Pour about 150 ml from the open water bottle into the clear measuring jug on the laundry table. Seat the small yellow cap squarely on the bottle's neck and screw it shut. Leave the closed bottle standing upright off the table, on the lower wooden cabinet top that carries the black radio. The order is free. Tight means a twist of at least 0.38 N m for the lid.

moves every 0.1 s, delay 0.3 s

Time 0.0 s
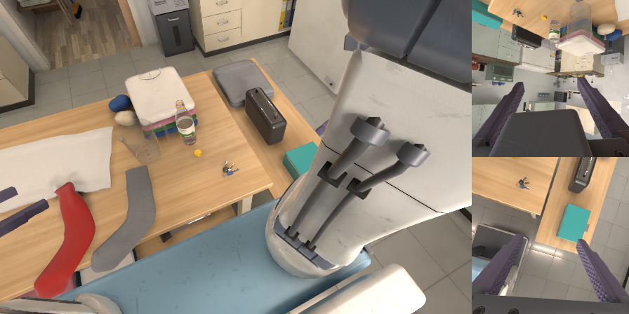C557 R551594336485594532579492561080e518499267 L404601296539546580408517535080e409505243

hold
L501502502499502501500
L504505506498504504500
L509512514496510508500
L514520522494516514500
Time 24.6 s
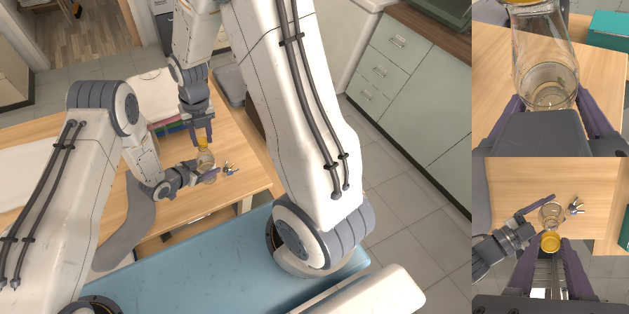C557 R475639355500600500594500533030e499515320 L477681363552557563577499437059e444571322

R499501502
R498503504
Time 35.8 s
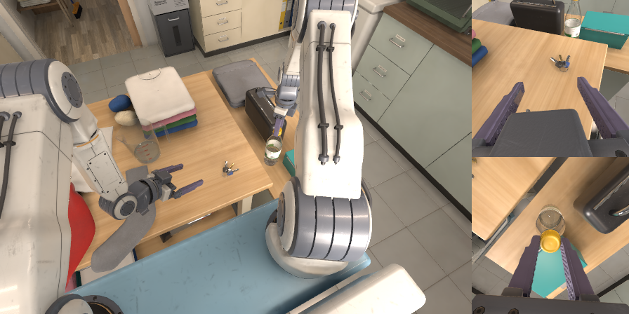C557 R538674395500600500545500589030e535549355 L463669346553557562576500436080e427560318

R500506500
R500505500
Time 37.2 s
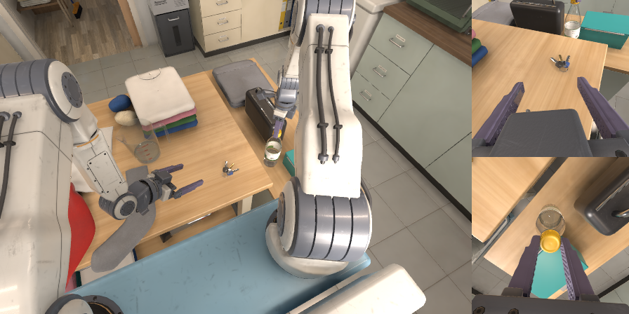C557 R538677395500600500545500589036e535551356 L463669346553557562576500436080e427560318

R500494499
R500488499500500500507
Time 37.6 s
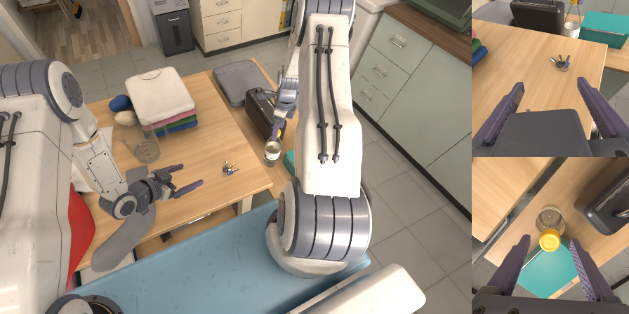C557 R538677395500600500545500589059e535551356 L463669346553557562576500436080e427560318

R498465483
R498463474500500500505
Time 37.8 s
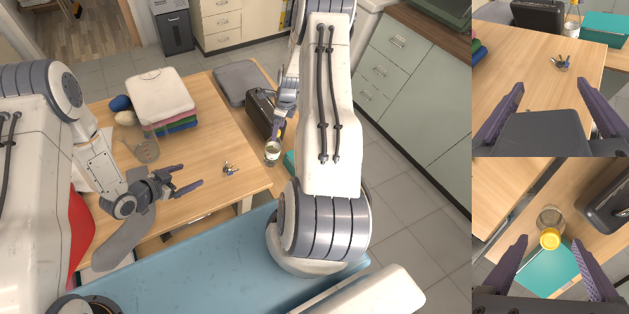C557 R538675395500600500545500589066e535550355 L463669346553557562576500436080e427560318

R497464467
R497468466
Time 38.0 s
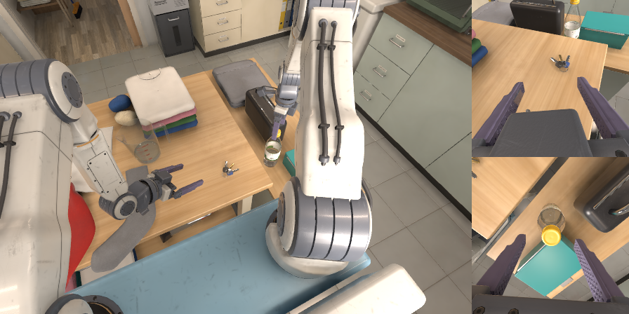C557 R538671394500600500545500589073e535546354 L463669346553557562576500436080e427560318

R498475471
R498483480
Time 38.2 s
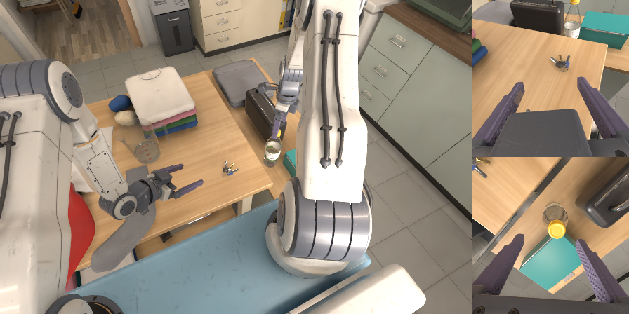C557 R537665391500600500545500589078e534540351 L463669346553557562576499436080e427560318

R499491489
hold
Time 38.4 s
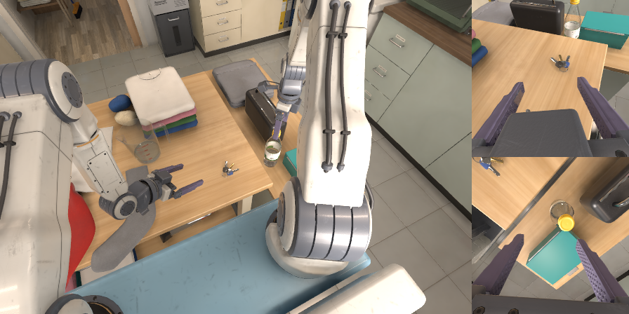C557 R537660385500600500545500589078e534533347 L463669346553557562576499436080e427560318

hold
hold
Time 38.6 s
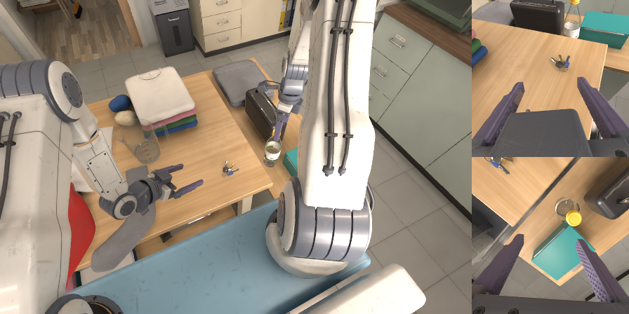C557 R537657381500600500545500589078e534530344 L463669346553557562576500436080e427560318

hold
hold
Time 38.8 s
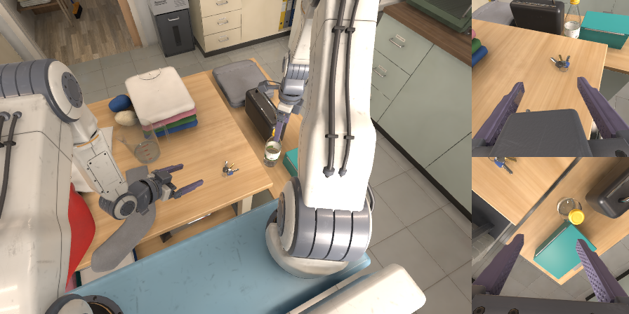C557 R537656380500600500545500589078e534528343 L463669346553557562576500436080e427560318

hold
hold
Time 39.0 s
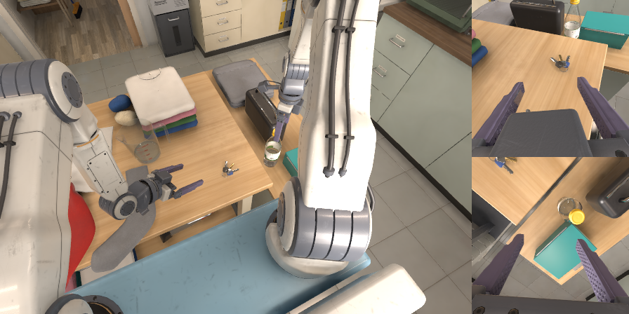C557 R537656380500600500545500589078e534528343 L463669346553557562576500436080e427560318

hold
hold
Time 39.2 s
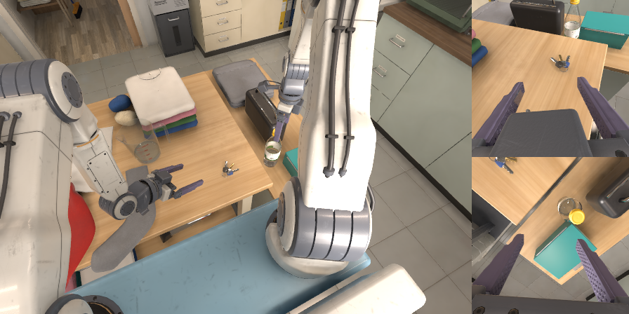C557 R537656380500600500545500589078e534528343 L463669346553557562576500436080e427560318

hold
hold
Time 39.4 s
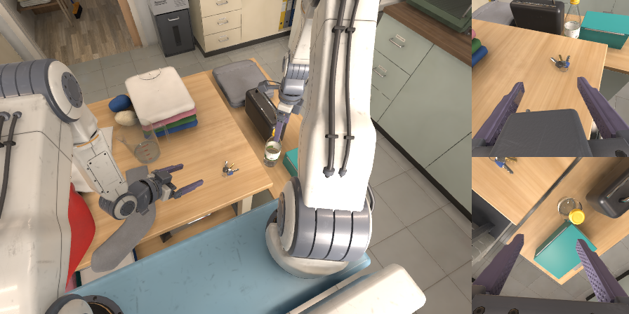C557 R537656380500600500545500589078e534528343 L463669346553557562576500436080e427560318

hold
hold
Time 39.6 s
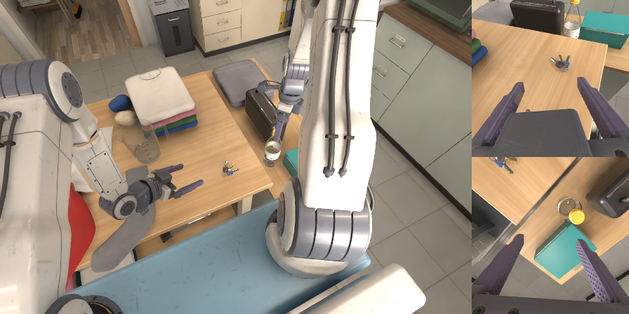C557 R537656380500600500545500589078e534528343 L463669346553557562576500436080e427560318

hold
hold
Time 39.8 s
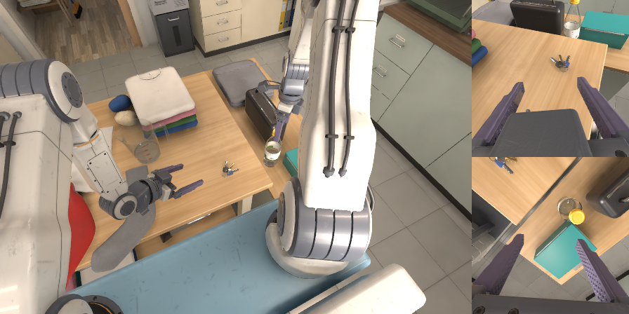C557 R537656380500600500545500589078e534528343 L463669346553557562576500436080e427560318

hold
hold
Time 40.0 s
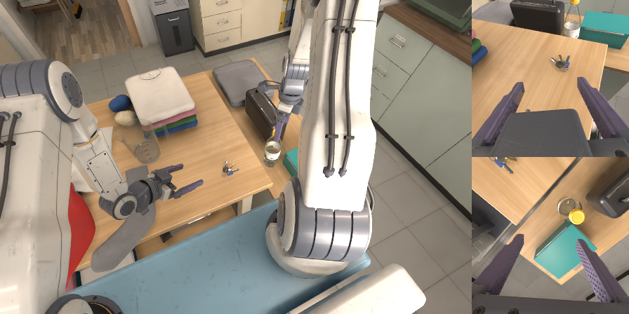C557 R537656380500600500545500589078e534528343 L463669346553557562576500436080e427560318

hold
hold
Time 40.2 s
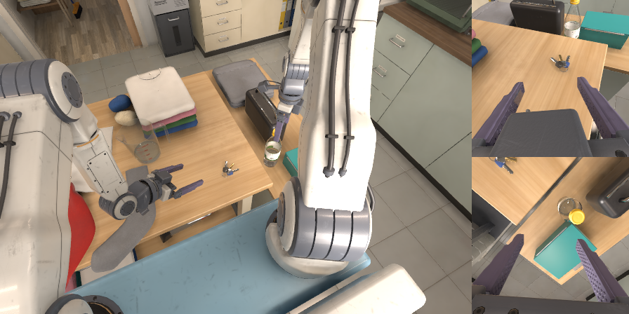C557 R537656380500600500545500589078e534528343 L463669346553557562576500436080e427560318

done
